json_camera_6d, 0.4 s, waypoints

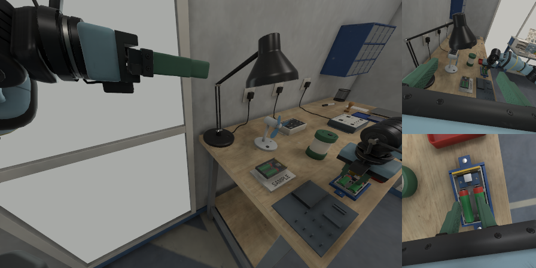R 521 148 462, 29 71 65, 46 49 -74, 31. L -31 -113 223, 86 -12 50, 49 46 -74, 110. Base. Camera 422, 0 -84 -55
{"right": {"position": [0.521, 0.148, 0.462], "rotation": [0.837, -0.515, 0.185, 0.463, 0.486, -0.741], "gripper": 0.031}, "left": {"position": [-0.031, -0.113, 0.223], "rotation": [0.142, -0.879, -0.455, 0.489, 0.462, -0.740], "gripper": 0.110}, "base": [0.000, 0.000, 0.000]}

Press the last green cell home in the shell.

{"right": {"position": [0.522, 0.159, 0.469], "rotation": [0.838, -0.514, 0.185, 0.463, 0.487, -0.741], "gripper": 0.031}, "left": {"position": [-0.031, -0.114, 0.223], "rotation": [0.143, -0.879, -0.454, 0.489, 0.462, -0.740], "gripper": 0.110}, "base": [0.000, 0.000, 0.000]}
